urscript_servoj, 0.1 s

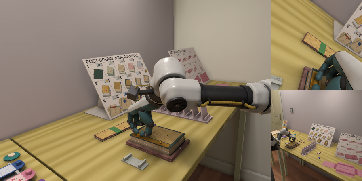R joints 14 3 84 -27 -76 57, 491 -336 815, 0 1 -100, 56 -83 0, 2, tips 18 34 106, 18 58 109, 6 45 63, -10 43 56, -22 41 51. Torso joints 393. Base. Camera 541 181 1092, -8 -97 -25, -99 10 -5
servoj([0.2474, 0.0592, 1.4657, -0.4726, -1.3310, 0.9976])
rq_move(249)
set_thumb([0.018, 0.034, 0.106])
set_index([0.018, 0.058, 0.109])
set_middle([0.006, 0.045, 0.063])
set_ring([-0.010, 0.043, 0.056])
set_little([-0.022, 0.041, 0.051])
set_torso([0.393])
set_base([0.000, 0.000, 0.0000])

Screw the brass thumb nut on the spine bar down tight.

servoj([0.3418, 0.0171, 1.3157, -0.6043, -1.4761, 1.3250])
rq_move(254)
set_thumb([0.021, 0.057, 0.090])
set_index([0.024, 0.035, 0.091])
set_ring([-0.010, 0.042, 0.056])
set_little([-0.021, 0.041, 0.052])
set_base([0.000, 0.000, -0.0003])
